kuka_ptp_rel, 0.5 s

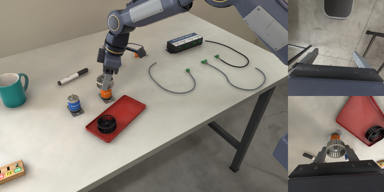R joints 55 40 -21 63 22 47 -44, 324 -758 873, 25 -18 -95, 59 80 0, 59. L joints -35 32 3 75 -17 86 41, 446 -4 1117, 0 0 -100, 0 100 0, 110. Torso joints 508. Camera 690 -163 1389, -52 -56 -65, -74 67 1

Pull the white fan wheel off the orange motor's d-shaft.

R: PTP_REL {A1 -0.49, A2 -1.27, A3 -0.41, A4 -0.25, A5 -0.57, A6 1.47, A7 0.64}
R: GRIP(43.0)
L: PTP_REL {A1 0.01, A2 -0.03, A3 0.00, A4 0.07, A5 0.00, A6 -0.05, A7 -0.01}
